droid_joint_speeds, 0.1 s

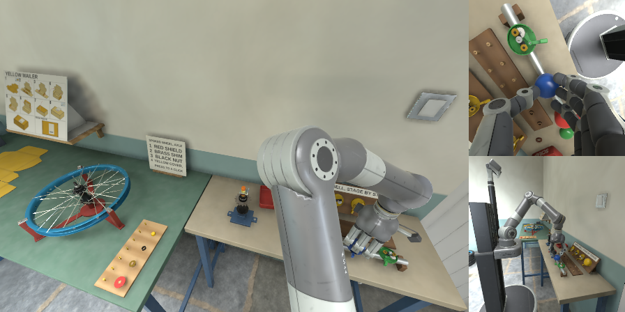R joints -40 38 -81 123 26 70 128, 444 -184 89, 0 0 -100, -83 55 0, 29, tips 0 -25 175, 30 20 178, 0 27 179, -30 20 177. Torso joints 653. Base. Camera 24 176 735, 76 17 -62, 22 -98 0

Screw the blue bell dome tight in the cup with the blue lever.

[-0.05, -0.03, -0.08, -0.05, -0.10, 0.09, 0.03, 0.76, 0.000, -0.014, 0.000, 0.000, 0.015, 0.000, 0.000, 0.019, 0.000, 0.000, 0.020, 0.000, 0.001, 0.000, 0.000, 0.00]
